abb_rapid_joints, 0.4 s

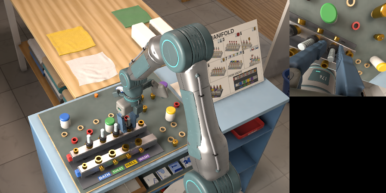R joints -1 23 122 0 35 172, 473 8 79, -1 0 -100, 16 -99 0, 32. Torso joints 214. Base. Camera -330 502 1172, 59 -40 -70, -52 -85 5
MoveAbsJ [-1.0,23.5,122.2,0.0,34.7,171.6], vmax, fine, tool0;
g_MoveTo 32.3;
Set_torso [213.5];
Set_base [0.0,0.0,0.0];

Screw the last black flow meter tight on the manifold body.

MoveAbsJ [-1.1,23.9,121.4,-0.3,35.1,158.3], vmax, fine, tool0;
Set_base [0.2,0.2,0.0];
